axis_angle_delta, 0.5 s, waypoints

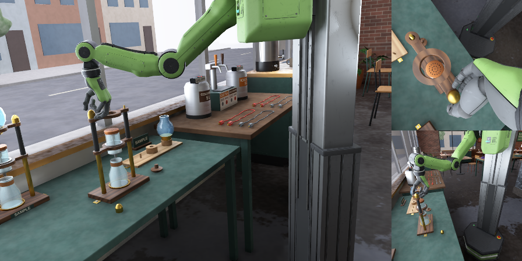R 629 -270 351, 57 -24 -78, -77 18 -61, 35, tips 15 22 124, 24 72 125, 6 72 125, -10 40 66. Base. Camera 350 953 595, -7 -96 -28, -99 10 -7

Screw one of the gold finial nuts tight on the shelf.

position: 0.0 0.0 0.0; rotation: -0.17 0.40 -0.90 0.2; gripper: 2.2; thumb: 0.0 0.6 0.0; index: 0.0 -1.0 0.1; middle: 0.1 -0.3 0.0; ring: 0.0 0.1 0.0
base: 0.0 0.0 0.0
